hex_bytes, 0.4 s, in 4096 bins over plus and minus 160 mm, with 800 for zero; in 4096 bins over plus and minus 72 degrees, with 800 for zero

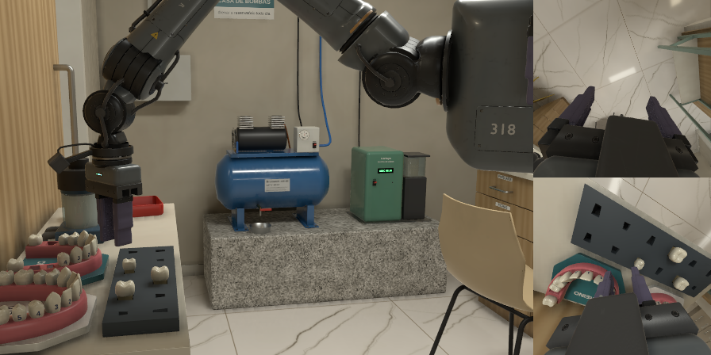R -254 256 905, 0 100 0, 74 0 -67, 33. L 345 13 606, 0 100 0, -91 0 41, 94. Base. Camera 333, 0 17 99, 100 0 0

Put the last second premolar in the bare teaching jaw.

81695D8487F9807360A53800800800800800800000800800800
